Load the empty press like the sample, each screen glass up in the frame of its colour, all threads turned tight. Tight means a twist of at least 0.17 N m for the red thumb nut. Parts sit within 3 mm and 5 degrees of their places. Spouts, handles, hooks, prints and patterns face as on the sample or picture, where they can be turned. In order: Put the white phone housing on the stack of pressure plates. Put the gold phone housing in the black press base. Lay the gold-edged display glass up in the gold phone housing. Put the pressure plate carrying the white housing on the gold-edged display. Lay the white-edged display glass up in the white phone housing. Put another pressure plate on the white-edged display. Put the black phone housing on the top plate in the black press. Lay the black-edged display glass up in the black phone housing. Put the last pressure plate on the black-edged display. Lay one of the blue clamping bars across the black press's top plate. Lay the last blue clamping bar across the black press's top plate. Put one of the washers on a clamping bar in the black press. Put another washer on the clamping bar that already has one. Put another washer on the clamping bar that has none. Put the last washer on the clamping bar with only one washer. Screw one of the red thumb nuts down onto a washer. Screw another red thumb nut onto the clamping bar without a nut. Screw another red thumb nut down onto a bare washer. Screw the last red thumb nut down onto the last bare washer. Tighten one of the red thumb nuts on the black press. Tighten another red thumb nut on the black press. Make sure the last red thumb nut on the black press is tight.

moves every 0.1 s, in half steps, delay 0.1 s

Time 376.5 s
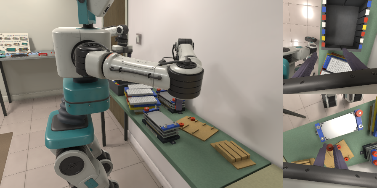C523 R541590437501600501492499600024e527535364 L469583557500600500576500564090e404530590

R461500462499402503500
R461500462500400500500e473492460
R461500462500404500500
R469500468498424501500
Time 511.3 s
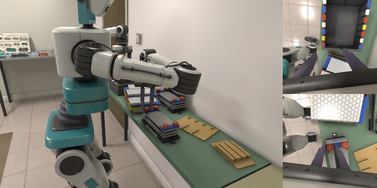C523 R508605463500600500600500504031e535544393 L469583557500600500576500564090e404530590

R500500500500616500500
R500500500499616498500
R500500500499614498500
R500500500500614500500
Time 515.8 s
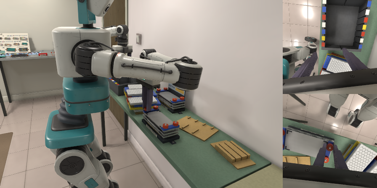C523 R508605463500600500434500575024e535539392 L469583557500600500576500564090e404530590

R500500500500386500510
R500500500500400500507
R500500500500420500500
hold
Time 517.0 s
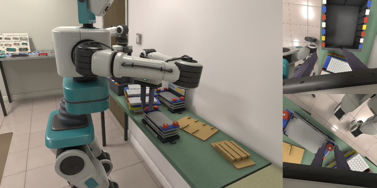C523 R508605463500600500425500566031e535539393 L469583557500600500576500564090e404530590

R500500500500614500500
R500500500500614500500
R500500500500616500500e500504500
R500500500500616500500
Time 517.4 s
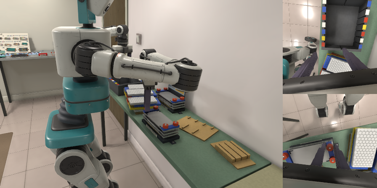C523 R508605463500600500501500600031e535541393 L469583557500600500576500564090e404530590

R500500500500614500500
R500500500500614500500
R500500500500616500500
R500500500500616500500
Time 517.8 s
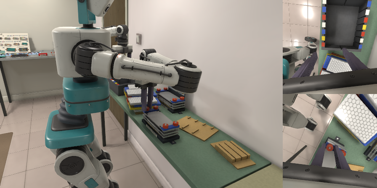C523 R508605463500600500577500564031e535542393 L469583557500600500576500565090e404530590

R500500500500614500500
R500500500500614500500e500504500
R500500500500616500500
R500500500500616500500
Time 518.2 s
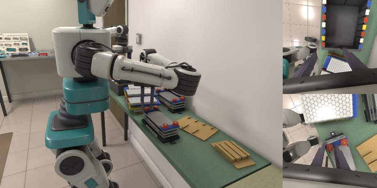C523 R508605463500600500599500483031e535544393 L469583557500600500576500564090e404530590

R500500500500614500500
R500500500500614500500
R500500500500616500500
R500500500500616500500
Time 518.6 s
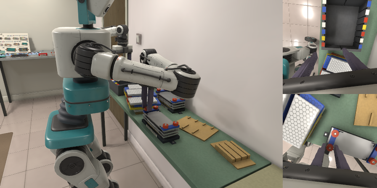C523 R508605463500600500551500414031e534547393 L469583557500600500576500564090e404530590

R500500500500614500500
R498502501498614501500
R500500500498612501500
R500500500499600498500
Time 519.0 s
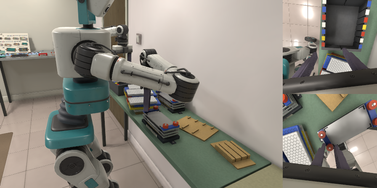C523 R508605463500600500468500405031e534550393 L469583557500600500576500564090e404530590

R500500500499580498489e500502500
R500500500500550500500
R500500500500522500500
R500500500500506500500
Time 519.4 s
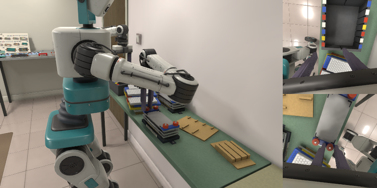C523 R508605463500600500421500439027e533551393 L469583557500600500576500564090e404530590

hold
hold
R500500500500500500493
R500500500500500500504
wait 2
R500500500500468500500
R500500500500434500500
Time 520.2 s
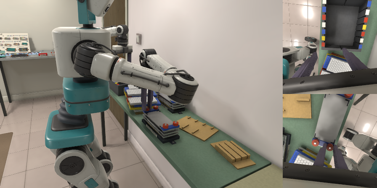C523 R508605463500600500420500439024e533551393 L469583557500600500576500564090e404530590

R500500500500408500500
R500500500500392500500
R500500500500384500500
R500500500500382500500
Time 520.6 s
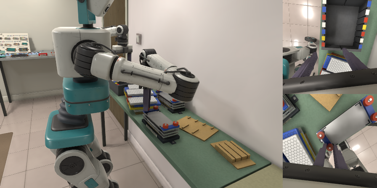C523 R508605463500600500480500402024e534549393 L469583557500600500576500564090e404530590

R500500500500382500500
R500500500500384500500
R501500502500384500500
R501500502500382500500
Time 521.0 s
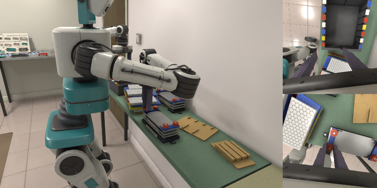C523 R508605463500600500563500422024e534546393 L469583557500600500576500564090e404530590

R501500502500382500500
R501500502500384500500
R501500502500384500500
R501500502500382500500
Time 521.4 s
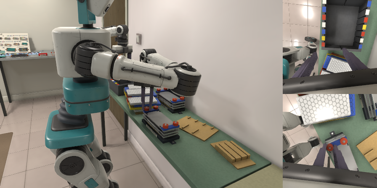C523 R508605463500600500600500499024e535544393 L469583557500600500576500564090e404530590

R501500502500382500500
R499500503500382500500
R499500503500382500500e503486501
R499500503500382500500
